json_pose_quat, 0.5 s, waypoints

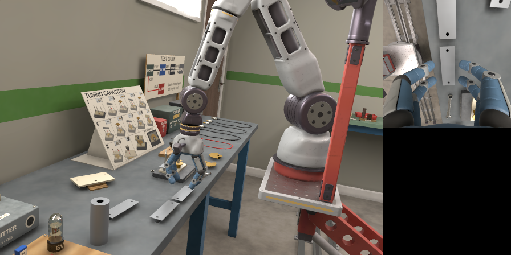R 573 161 58, 1 0 -100, 100 -5 1, 46, tips 19 -31 147, 18 31 146, -18 31 147, -18 -31 147. Base. Camera 281 1070 442, 29 -93 -22, -94 -32 9
{"arm": {"position": [0.573, 0.161, 0.058], "rotation": [0.001, 0.725, 0.689, 0.003], "gripper": 0.046, "thumb": [0.019, -0.031, 0.147], "index": [0.018, 0.031, 0.146], "middle": [-0.018, 0.031, 0.147], "ring": [-0.018, -0.031, 0.147]}, "base": [0.000, 0.000, 0.000]}

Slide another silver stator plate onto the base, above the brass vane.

{"arm": {"position": [0.575, 0.151, 0.018], "rotation": [0.001, 0.722, 0.692, 0.003], "gripper": 0.047, "thumb": [0.019, -0.032, 0.147], "middle": [-0.018, 0.032, 0.147]}}
